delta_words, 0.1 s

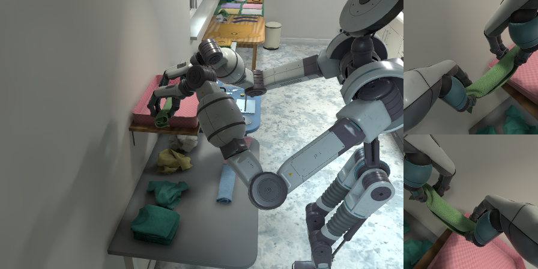R -137 683 1324, -25 97 4, -97 -25 -3, 14, tips 22 41 152, 30 75 154, 6 76 154. L -161 689 1166, -24 97 3, 92 24 -31, 12, tips 22 -42 152, 29 -74 154, 6 -75 154. Base. Camera 1892, -1 56 83, 100 1 0

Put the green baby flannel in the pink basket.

R left 17 down 2 away 44 tipright 1 close 14t500503499i500498499m500499499 L left 17 down 2 away 44 tipright 1 close 12t500497499i500502499m500501500 B500500500
